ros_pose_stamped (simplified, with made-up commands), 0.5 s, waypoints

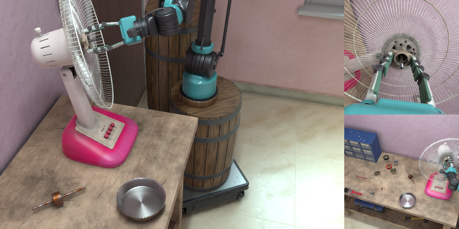R 479 -560 1301, -19 -96 -20, -61 -4 79, 50. Camera 1589 -673 1937, -71 25 -66, 33 94 1
pose: {position: {x: 0.4795, y: -0.5603, z: 1.3015}, orientation: {x: 0.709, y: -0.312, z: 0.135, w: 0.618}}
gripper: {position: 0.0504}

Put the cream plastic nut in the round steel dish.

pose: {position: {x: 0.4789, y: -0.5605, z: 1.3017}, orientation: {x: 0.706, y: -0.314, z: 0.133, w: 0.621}}
gripper: {position: 0.0701}
